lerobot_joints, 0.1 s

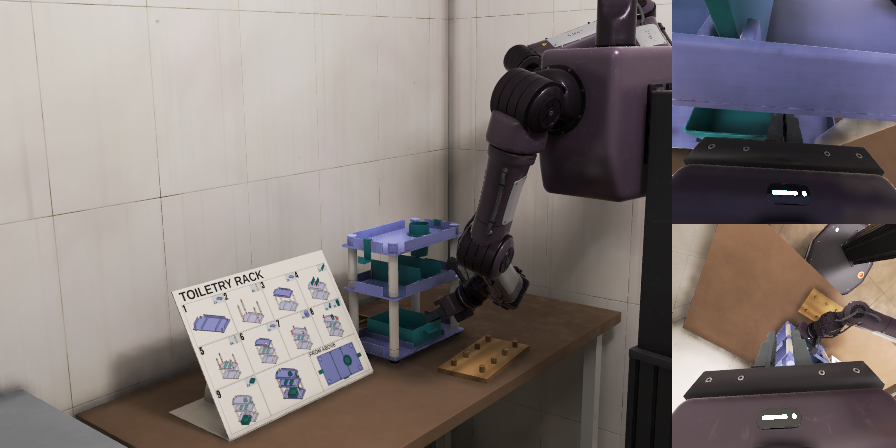R joints 132 37 -127 116 -67 24 111, 436 -170 399, 0 0 -100, -79 61 0, 22. L joints 18 2 -72 58 51 -40 -138, 532 13 56, 81 14 -57, 17 -99 0, 2. Torso joints 872. Base. Camera -812 1303 685, 79 -58 -20, -60 -80 -3
{"right_j1.pos": 131.9, "right_j2.pos": 37.2, "right_j3.pos": -127.3, "right_j4.pos": 116.3, "right_j5.pos": -66.9, "right_j6.pos": 24.4, "right_j7.pos": 111.0, "right_grip.pos": 20, "left_j1.pos": 17.9, "left_j2.pos": 2.2, "left_j3.pos": -72.4, "left_j4.pos": 57.8, "left_j5.pos": 51.0, "left_j6.pos": -39.6, "left_j7.pos": -138.4, "left_grip.pos": 2, "t1.pos": 871.5, "forward.pos": 0.0, "left.pos": 0.0, "turn_left.pos": 0.0}

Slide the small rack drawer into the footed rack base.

{"right_j1.pos": 131.9, "right_j2.pos": 37.3, "right_j3.pos": -127.3, "right_j4.pos": 116.3, "right_j5.pos": -66.9, "right_j6.pos": 24.4, "right_j7.pos": 111.0, "right_grip.pos": 20, "left_j1.pos": 18.1, "left_j2.pos": 2.1, "left_j3.pos": -72.5, "left_j4.pos": 57.5, "left_j5.pos": 51.0, "left_j6.pos": -39.3, "left_j7.pos": -138.3, "left_grip.pos": 20, "t1.pos": 871.5, "forward.pos": 0.2, "left.pos": -0.1, "turn_left.pos": 0.0}
